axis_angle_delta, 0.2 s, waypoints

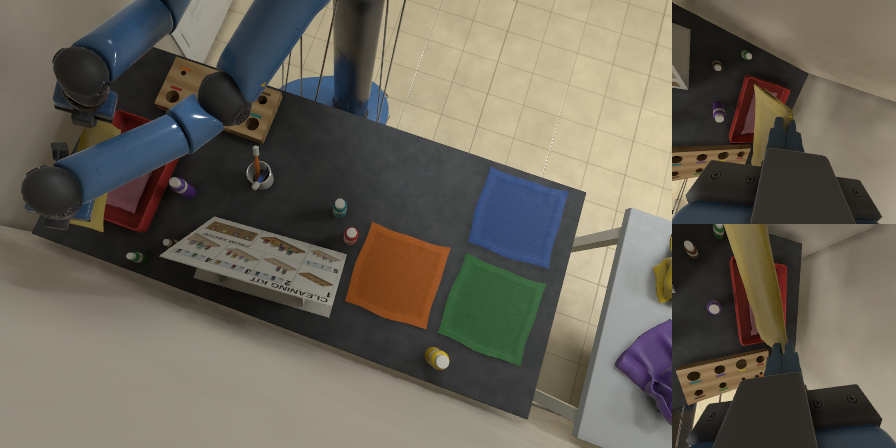R 636 73 413, 37 -33 -87, 66 -56 49, 4. L 767 222 412, 37 -33 -87, 66 -57 49, 5. Base. Camera 416 667 1188, -10 -15 -98, -82 57 0

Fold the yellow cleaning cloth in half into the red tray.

right position: -0.3 0.1 0.1; rotation: 0.01 -0.53 0.84 0.9; gripper: 0.0
left position: -0.3 0.2 0.1; rotation: 0.03 -0.61 0.79 1.0; gripper: 0.0
base: 1.7 -3.7 -5.2
